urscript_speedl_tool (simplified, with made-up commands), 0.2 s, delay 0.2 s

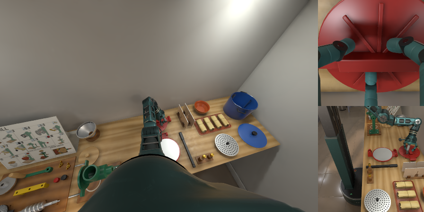R -6 783 447, 0 100 0, -96 0 26, 51, tips 0 -34 152, 29 17 153, -29 17 153. Base. Camera 823, 0 79 62, 100 0 0

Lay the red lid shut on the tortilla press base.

speedl(in_tool([-0.002, 0.001, 0.000, 0.00, 0.00, 0.00]), a=5)
rq_move(189)
set_thumb([0.000, 0.016, 0.000])
set_index([-0.015, -0.008, -0.005])
set_middle([-0.010, 0.004, 0.000])
set_base([0.000, 0.000, 0.00])
